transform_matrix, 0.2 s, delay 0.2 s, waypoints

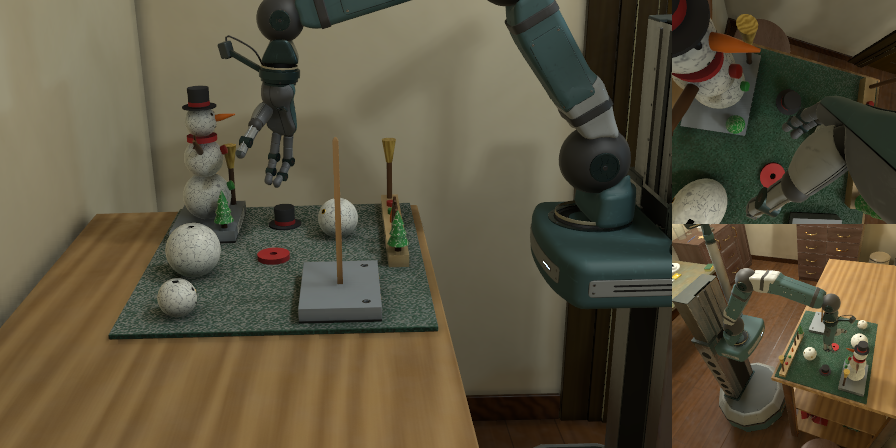R 618 39 146, 37 52 -77, -36 -68 -63, 93, tips 15 -7 124, 21 101 125, 4 101 125. Base. Camera 467 1360 517, 2 -94 -34, -100 -1 -3
matrix: 0.856 -0.361 0.370 0.618 -0.513 -0.684 0.519 0.039 0.065 -0.634 -0.771 0.146; gripper: 0.093; thumb: 0.015 -0.007 0.124; index: 0.021 0.101 0.125; middle: 0.004 0.101 0.125
base: 0.000 0.000 0.000

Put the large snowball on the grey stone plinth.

matrix: 0.790 -0.489 0.370 0.690 -0.613 -0.630 0.477 0.117 0.000 -0.604 -0.797 0.136
